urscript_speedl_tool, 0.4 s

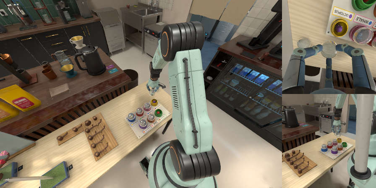R 98 649 546, 0 100 1, -93 1 -38, 41, tips 0 -27 146, 24 15 146, -25 15 146. Base. Camera 754, 0 78 62, 100 0 0

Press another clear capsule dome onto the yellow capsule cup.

speedl(in_tool([0.134, 0.009, 0.017, 0.00, -0.02, 0.04]), a=5)
rq_move(208)
set_thumb([0.000, 0.000, 0.000])
set_index([0.000, 0.000, 0.000])
set_middle([0.000, 0.000, 0.000])
set_base([0.000, 0.000, 0.000])
